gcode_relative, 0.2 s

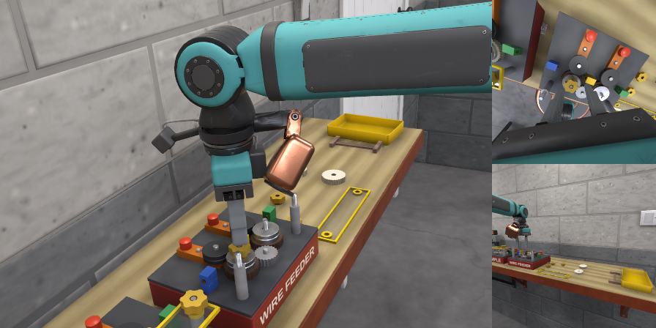R 450 39 1005, 0 -1 -100, 50 -87 1, 40. Camera 177 509 1350, 43 -80 -42, -90 -43 -9

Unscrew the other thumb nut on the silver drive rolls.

G91 G1 X-0.1 Y1.8 Z-14.4 A0.1 B0.0 C-4.0 S40.0
